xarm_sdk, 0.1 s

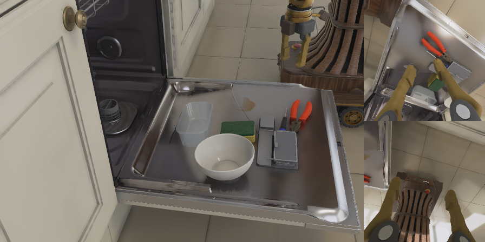R 430 10 328, 0 0 -100, 0 -100 0, 100. L 258 415 172, 0 0 -100, -71 70 0, 42. Camera 337 1472 687, 20 -79 -58, -98 -20 -5
right.set_servo_cartesian([430.2, 9.5, 327.6, -179.9, 0.1, 0.0])
right.set_gripper_position(850)
left.set_servo_cartesian([257.9, 415.1, 172.5, 179.9, 0.0, -134.5])
left.set_gripper_position(361)

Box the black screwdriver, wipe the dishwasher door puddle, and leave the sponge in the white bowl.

right.set_servo_cartesian([430.2, 9.6, 327.5, -180.0, 0.1, 0.0])
left.set_servo_cartesian([262.0, 428.0, 151.7, 179.9, 0.0, -124.0])
